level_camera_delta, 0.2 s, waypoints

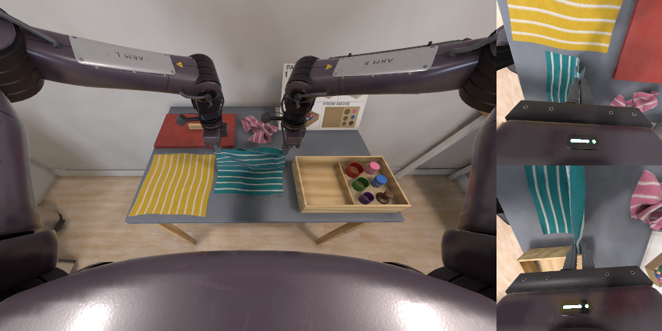R 139 485 396, 0 100 0, -1 0 100, 9. L -112 477 393, 0 100 0, -1 0 100, 2. Base. Head 0 56. Camera 629, 0 83 55, 100 0 0

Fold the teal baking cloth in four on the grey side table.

R500513514500500500497 L500513514500500500501 B500500500
